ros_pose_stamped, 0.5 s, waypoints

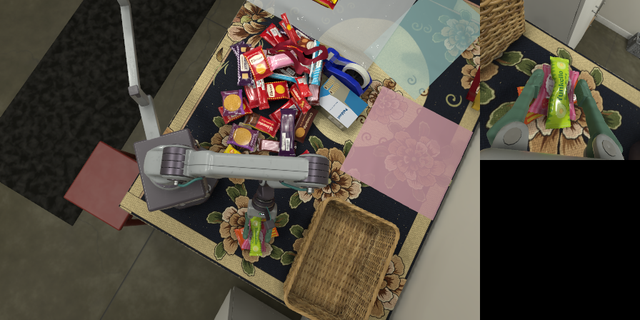R 183 -258 64, -33 -74 -59, -91 41 0, 56. Camera 159 -140 1007, 4 14 -99, 96 -27 0
pose: {position: {x: 0.1833, y: -0.2577, z: 0.0643}, orientation: {x: 0.486, y: -0.747, z: 0.246, w: 0.382}}
gripper: {position: 0.0557}

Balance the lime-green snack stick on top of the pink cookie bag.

pose: {position: {x: 0.1887, y: -0.2504, z: 0.1215}, orientation: {x: 0.487, y: -0.748, z: 0.244, w: 0.379}}
